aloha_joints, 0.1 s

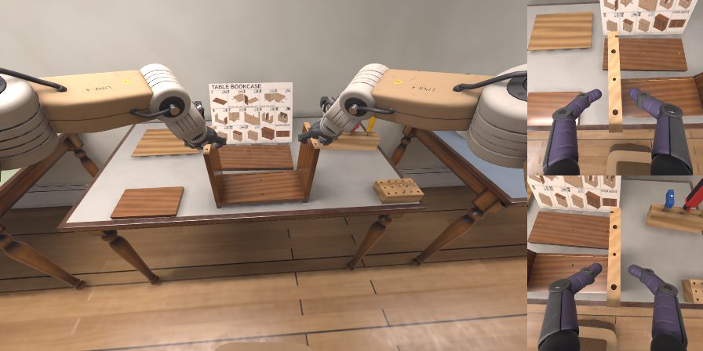R joints 102 9 -116 58 -47 -8 -131, 667 -166 267, 65 5 -76, 7 -100 0, 39, tips 0 -28 146, 0 28 146. L joints 101 11 -109 65 -58 -19 -121, 641 175 266, 64 5 -76, 8 -100 0, 40, tips 0 29 146, 0 -28 146. Torso joints 566. Base. Head 0 44. Camera 103 0 659, 72 0 -70, 0 -100 0
[1.759, 0.189, -1.904, 1.142, -1.010, -0.330, -2.118, 0.32, 0.000, 0.029, 0.146, 0.000, -0.028, 0.146, 1.776, 0.161, -2.027, 1.016, -0.824, -0.146, -2.285, 0.31, 0.000, -0.028, 0.146, 0.000, 0.028, 0.146, 0.566, 0.000, 0.000, 0.000, -0.001, 0.767]

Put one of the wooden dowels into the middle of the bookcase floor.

[1.813, 0.226, -1.868, 1.264, -1.097, -0.346, -2.041, 0.32, 0.000, 0.029, 0.146, 0.000, -0.029, 0.146, 1.844, 0.221, -1.994, 1.170, -0.893, -0.182, -2.225, 0.31, 0.000, -0.028, 0.146, 0.000, 0.028, 0.146, 0.566, 0.000, 0.000, 0.000, -0.002, 0.767]
